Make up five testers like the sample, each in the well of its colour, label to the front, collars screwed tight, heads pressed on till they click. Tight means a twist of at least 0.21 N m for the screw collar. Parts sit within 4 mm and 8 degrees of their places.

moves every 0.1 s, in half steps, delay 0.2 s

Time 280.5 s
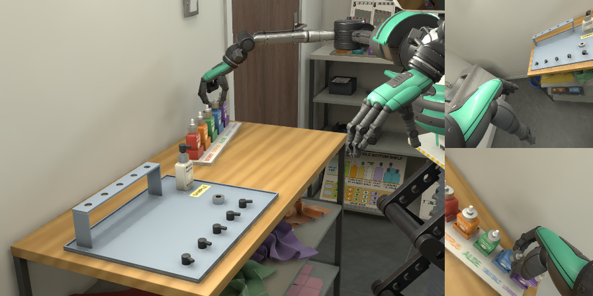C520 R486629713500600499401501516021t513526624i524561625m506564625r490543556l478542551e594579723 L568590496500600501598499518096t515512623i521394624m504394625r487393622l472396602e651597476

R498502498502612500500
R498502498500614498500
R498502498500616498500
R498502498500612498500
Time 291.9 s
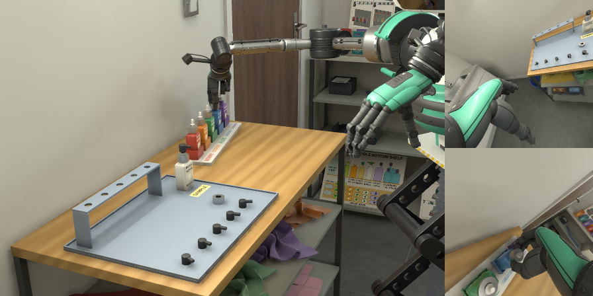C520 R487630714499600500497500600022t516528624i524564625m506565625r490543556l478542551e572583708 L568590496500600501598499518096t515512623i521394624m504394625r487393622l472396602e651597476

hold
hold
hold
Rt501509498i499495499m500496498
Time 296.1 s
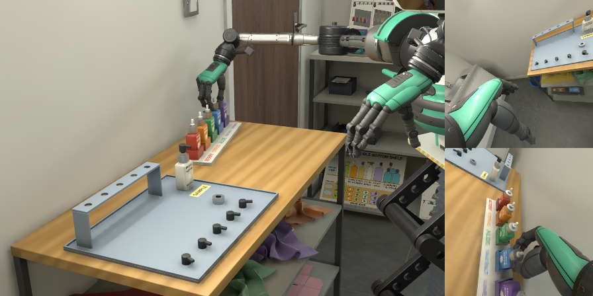C520 R486630714501600500423501436022t515528624i524565625m507566625r490540563l479540556e584582718 L568590496500600501598499518096t515512623i521394624m504394625r487393622l472396602e651597476

R500500498500588502500
R500500498500590500500t503514496r500501497l500500498
R500500500500594500500
R500500500500600500500r500501498l500501498
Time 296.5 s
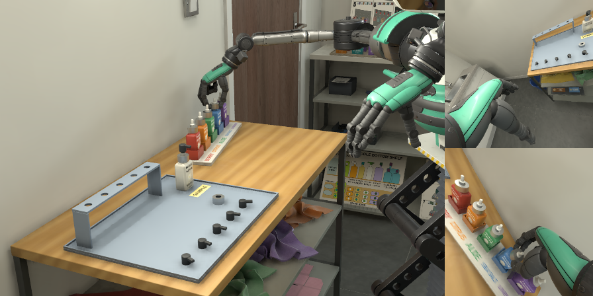C520 R486631714500600500400500498022t514528624i524564625m506565625r490540560l479541554e595579723 L568590496500600501598499518096t515512623i521394624m504394625r487393622l472396602e651597476

R500500500500608500500e449506476
R500498500502612500500
R500498500502614498500i499492498r499501499l500501499
R500500498500616498500
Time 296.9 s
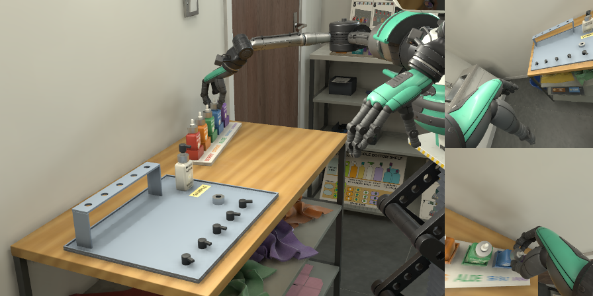C520 R486631714500600499424501565021t515528624i524565625m506565625r490541557l478541552e589580721 L568590496500600501598499518096t515512623i521394624m504394625r487393622l472396602e651597476

R500500498500614498500
R502498498501582496500t502513497r500502499
R503498496501536496500
hold
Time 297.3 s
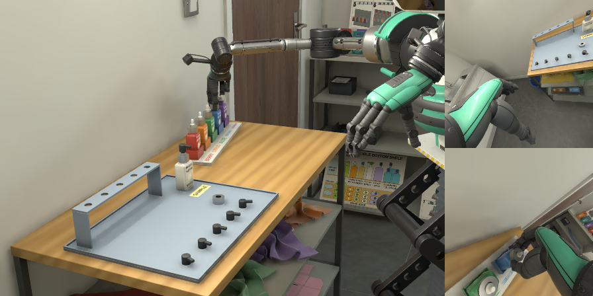C520 R486631714499600499496501600021t515528624i524565625m506565625r490542556l478542551e572583708 L568590496500600501598500518096t515512623i521394624m504394625r487393622l472396602e651597476

hold
hold
hold
R500500500t502509498i499495499m500496499
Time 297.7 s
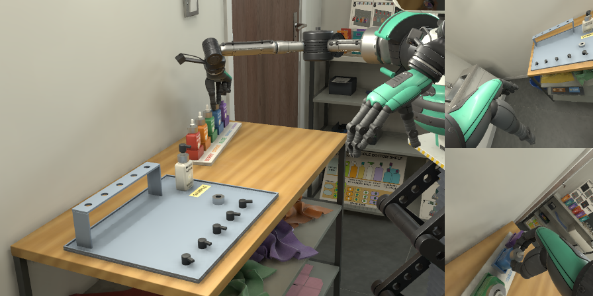C520 R487631714500600500512500599021t515528624i524564625m506565625r490543556l478542551e568584705 L568590496500600501598500518096t515512623i521394624m504394625r487393622l472396602e651597476

R500500500500496500500t500502500i500499500m500499500
R502500500500478500500t500499500i500501500m500501500
R502498500500454500500t500499500i500501500m500501500
R500498500500430500500t500498500i500502500m500502500
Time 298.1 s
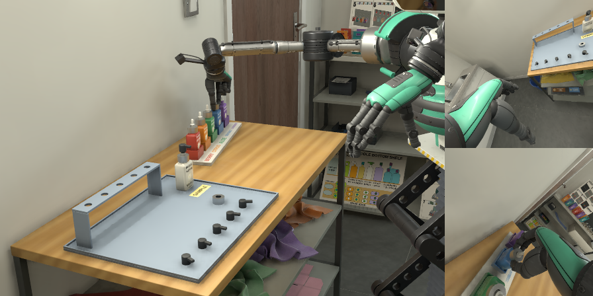C520 R486631714500600500511500599022t515528624i525565626m506566626r490543556l478542551e568584705 L568590496500600501598499518096t515512623i521394624m504394625r487393622l472396602e651597476

R500500500500412500500t500498500i500502500m500503500e567484555
R502500500498404500500t499494500i500506500m500506500r500499502l500499501
R502500500498402500500r500496503l501498505
R502500500498400500500t500497500i499504500r500499505l500499503
